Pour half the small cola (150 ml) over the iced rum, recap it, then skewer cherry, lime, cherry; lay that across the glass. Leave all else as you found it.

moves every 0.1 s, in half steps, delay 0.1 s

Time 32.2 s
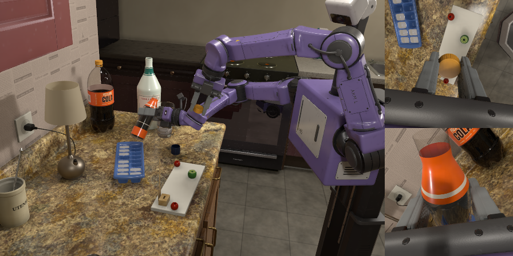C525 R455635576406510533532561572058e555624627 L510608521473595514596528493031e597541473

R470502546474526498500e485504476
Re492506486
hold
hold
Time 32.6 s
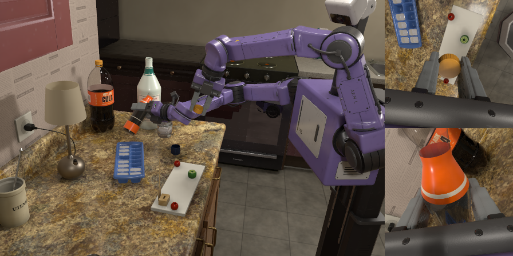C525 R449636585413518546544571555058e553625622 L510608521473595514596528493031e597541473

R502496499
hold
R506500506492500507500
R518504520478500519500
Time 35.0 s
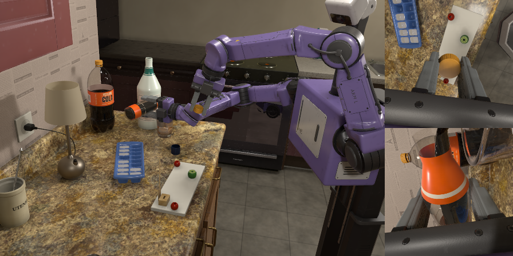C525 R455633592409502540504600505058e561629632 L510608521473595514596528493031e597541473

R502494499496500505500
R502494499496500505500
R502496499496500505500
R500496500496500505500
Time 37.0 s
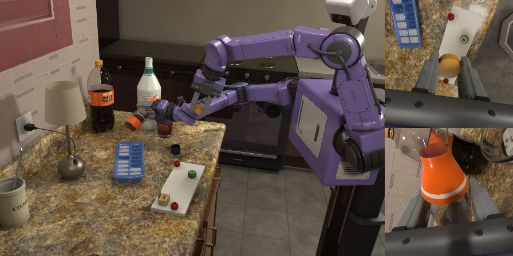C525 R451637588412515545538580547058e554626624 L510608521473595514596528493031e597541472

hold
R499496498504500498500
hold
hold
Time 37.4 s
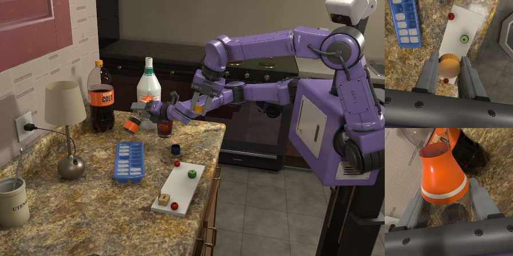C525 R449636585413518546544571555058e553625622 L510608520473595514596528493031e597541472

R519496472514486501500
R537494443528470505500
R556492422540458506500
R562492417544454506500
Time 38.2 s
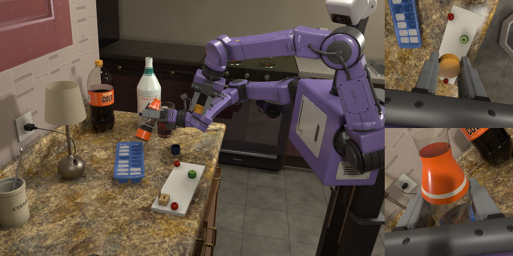C525 R462635568402504519519550584058e557624629 L510608521473595514596528493031e597542472

R565496410547452506500
R566496412545452507500
R568496411544452506500
R568498411544452506500
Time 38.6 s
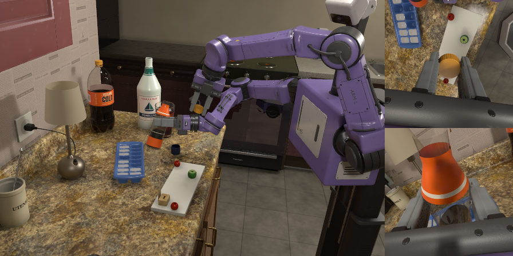C525 R472634553400499493493527596058e560623633 L510608521473595514596528493031e597541472

R568498411546452505500
R570500412545452507500
R570500412545452507500
R570502412545452507500
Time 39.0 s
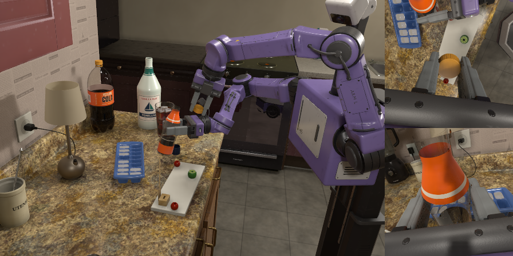C525 R483634539406501467467502594058e562620636 L510608521473595514596528493031e597541472

R571500413546452505500e495476498
R567502418543456504500 L500502500
R550500441531468503500 L496512502
R528500469 L495524503
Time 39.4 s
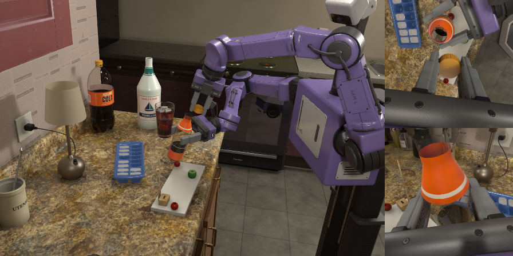C525 R495634525417510445444478580058e561616636 L510608521473595514596528493031e597541472

R510498490505492502500 L491530505
L491530505
hold
L498510501
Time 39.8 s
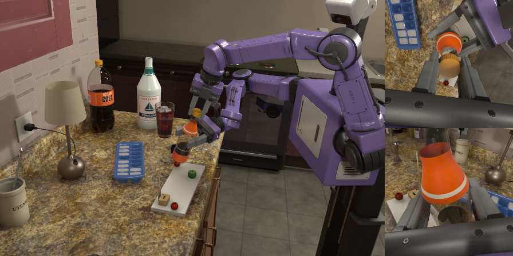C525 R498635521422513439438472573058e561615635 L509613521473595514596528493031e594543473

L502502499501500502500
L502500499
hold
R500500500
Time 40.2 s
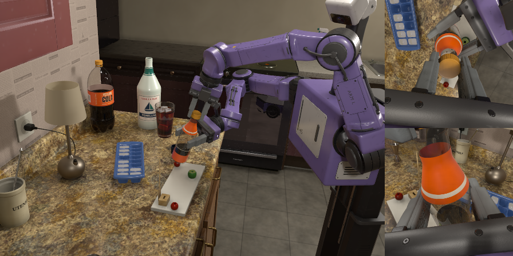C525 R498634521422513439438472573058e561615635 L509614521473595514596528493031e595543473

hold
hold
hold
hold
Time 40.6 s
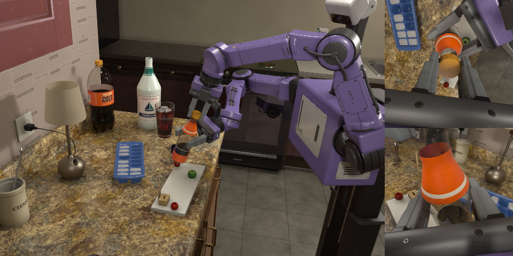C525 R498635521422513439438472573058e561615635 L508614521473595514596528493031e595543473

hold
hold
hold
hold
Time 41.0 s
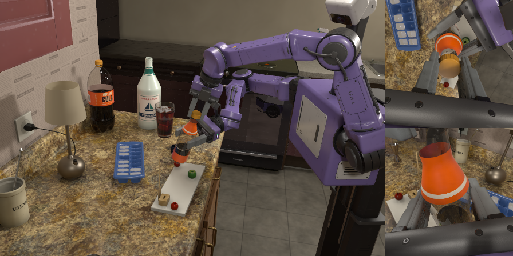C525 R498635521422513439438472573058e561615635 L509614521473595514596528493031e595543473

hold
hold
L499502503
L497506504
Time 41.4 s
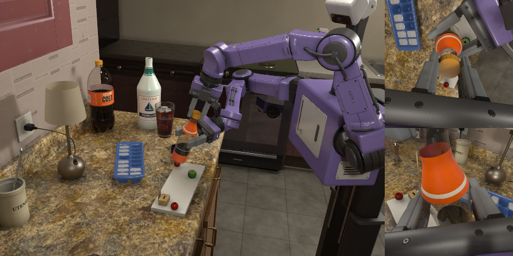C525 R498635521422513439438472573058e561615635 L509614521473595514596528493031e595543473

L496510505
L496514505
L496516502
L496516502
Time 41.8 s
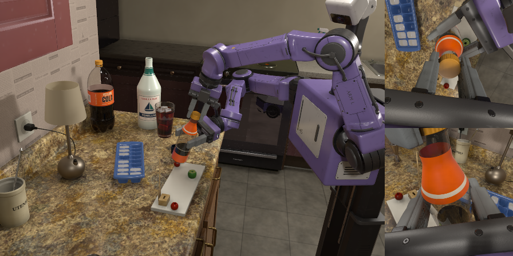C525 R498635521422513439438472573058e561615635 L508615522473595514596528493031e594543474

L498514501
L498512501498506501500
L498508501488544507500
L498504501475586513500
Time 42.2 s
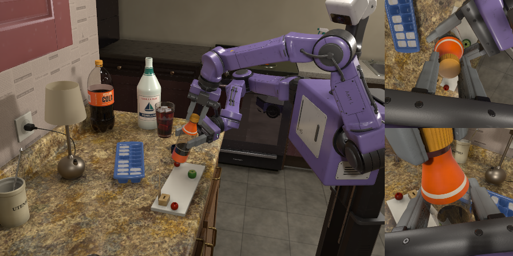C525 R498635521422513439438472573058e561615635 L507618522473595514596528492031e593544474

L500502500467622518500e468512449
L500502500463636520500
L500502500461640521500
L500502500461640521500e461524444
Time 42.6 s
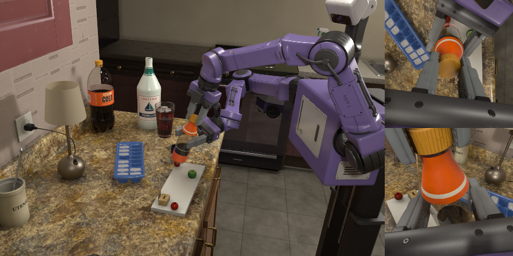C525 R498635521422513439438472573058e561615635 L507618522473595514567529432031e588546466

L501502502461642521500
L499502503461642521500
L498500501461642521500e459534449
L498500501461642521500
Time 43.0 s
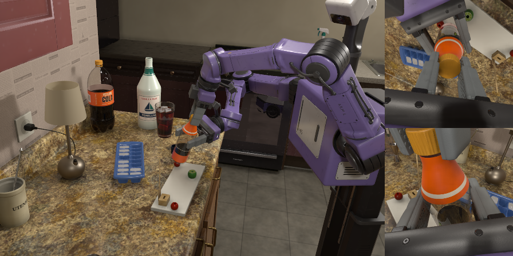C525 R498635521422513439438472573058e561615635 L507618522473595514504515401031e583549460

L500500500461642521500
L501502502462642523500e463540456
L501502502462642523500
L501502502461642521500e461548462
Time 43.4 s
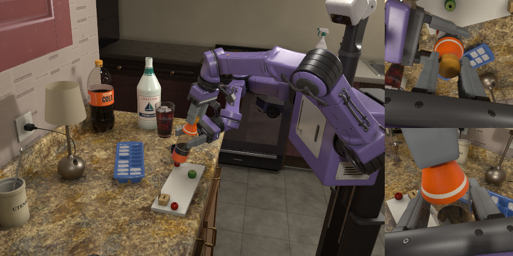C525 R498635521422513439438472573058e561615635 L507618522473595514431491428031e577554453

L498500501461642521500
L498500501461640521500
L498500501461640521500e468548474
L501500502461640521500
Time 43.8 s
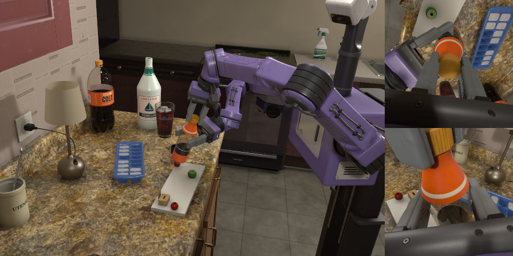C525 R498635521422513439438472573058e561615635 L507618522473595513404473502031e571561447

L501500502461642521500
L501500502461642521500e473550480
L501500502461642521500
L501500502461640521500
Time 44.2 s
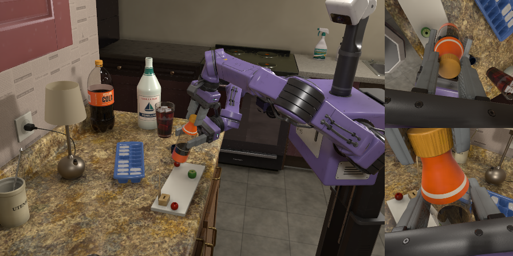C525 R498635521422513439438472573058e561615635 L507618522473595513439472574031e567569444

L499500503461640521500e476550490
L501500502463634520500
L500498500472608515500
L500496500481576510500
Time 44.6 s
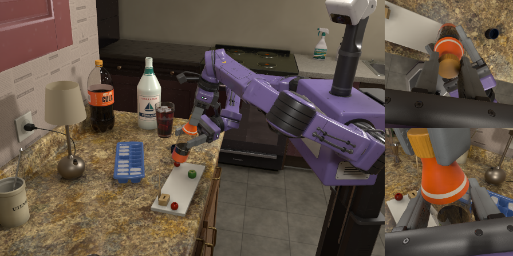C525 R498634521422512439438472574058e561615635 L507619522473595513513490599031e563576443

hold
L503496501493522504500
hold
hold
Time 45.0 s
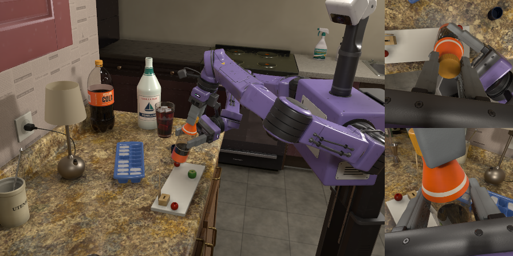C525 R498634521421512439439472574058e561615635 L507618522473595513545500589031e562579442

hold
R499502498502498499504
hold
hold
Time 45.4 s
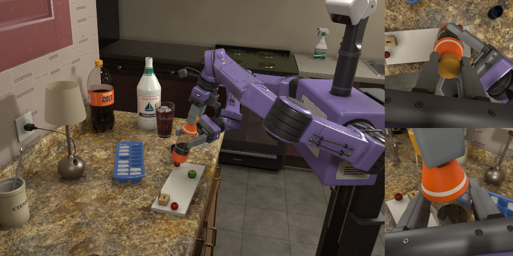C525 R498634521422512439438472574058e561615635 L507618522473595513546501589031e562579442

hold
R499500498
hold
hold
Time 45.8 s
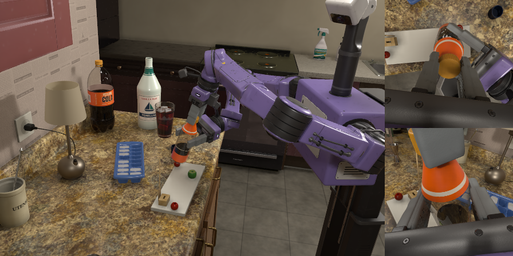C525 R498634521422513439438472573058e561615635 L507618522473595513546501589031e562579442

hold
hold
hold
hold
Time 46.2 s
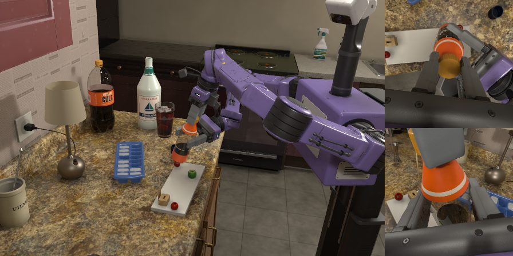C525 R498634521422513439438472573058e561615635 L507618522473595513546501589031e562579442

hold
hold
L503500501500508500500
L502500499498518501500
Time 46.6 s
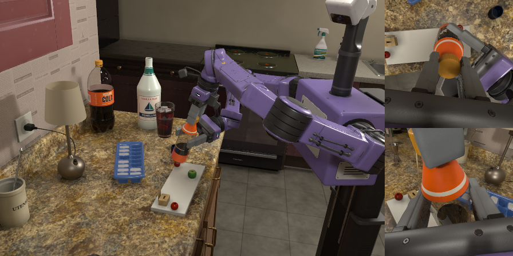C525 R498634521422513439438472573058e561615635 L507618522473595513546501589031e562579442

L502500499495530503500
L503500501493536504500e494520497
R499502498 L504500503493530504500
R499500498 L505500504496520502500
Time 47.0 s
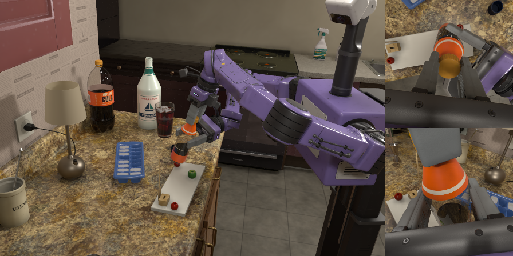C525 R498634521421513439439472574057e561615635 L506618521472595513556505583031e562580442

R499500498502498499504
hold
hold
R498500496
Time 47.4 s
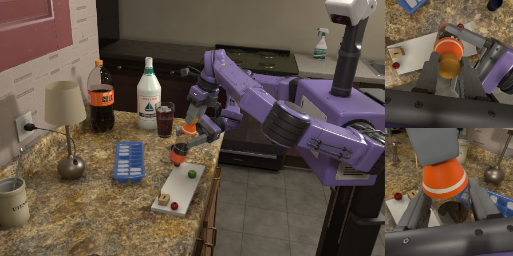C525 R498635521421513440439472574057e561615635 L506618521472595513561507579031e561581442

hold
hold
hold
hold
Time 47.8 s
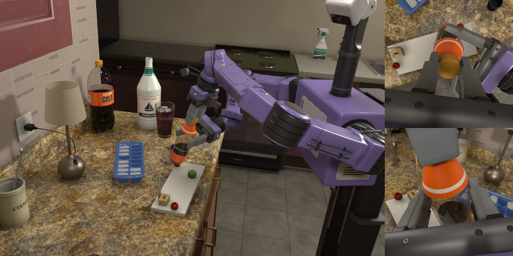C525 R498635521421513440439472574057e560615635 L506618521472595513561507579031e561581442

hold
hold
hold
hold
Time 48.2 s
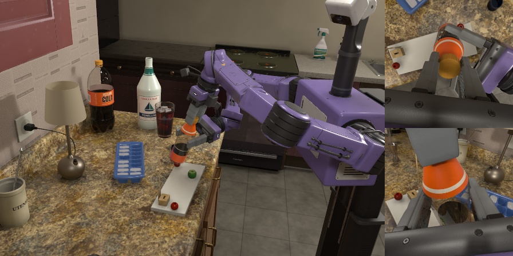C525 R498635521421513440439472574057e560615635 L506618521472595513561507579031e561581442

hold
hold
hold
hold
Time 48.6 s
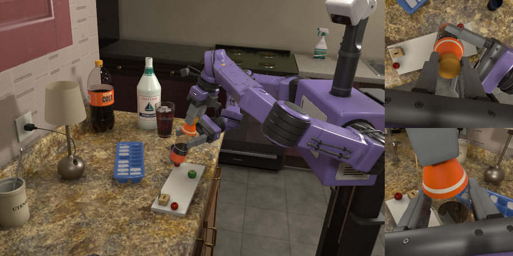C525 R498635521421513440439472574057e560615635 L506618521472595513561507579031e561581442

L505500504503504496519
hold
R497498499500498500504
R500498500 L503500501500500500500
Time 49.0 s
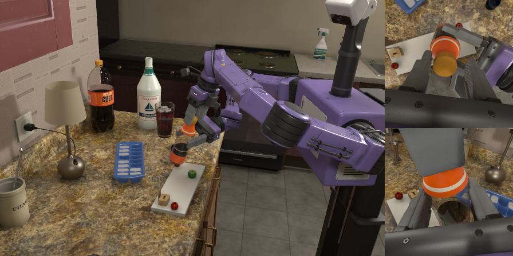C525 R498635521422514439438472573056e560615635 L507618522473595514562506578050e561582442

L503496501
L508482498
L511464494
L514454492502494499500
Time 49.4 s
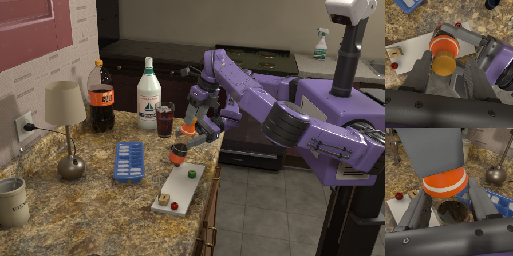C525 R498635521422513439438472573055e561615635 L507617522473595514562506578050e562580442

L514454492504488498500
L512462493507476496500
R499500498499502498500 L507472492511462492500
R494504481495504491500 L490486473523434479500e509486488
